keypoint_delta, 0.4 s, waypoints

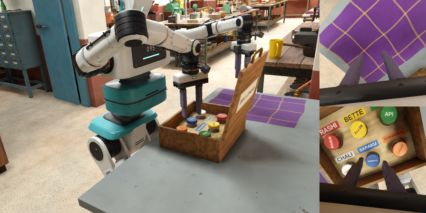R 99 442 986, 0 100 0, -91 0 -42, 53. L 375 395 1272, 0 100 0, 37 0 -93, 52. Base. Camera 538, -2 38 92, 100 6 0

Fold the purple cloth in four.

R501452501498501498498499498 L500500499499500505502500497 B500500500
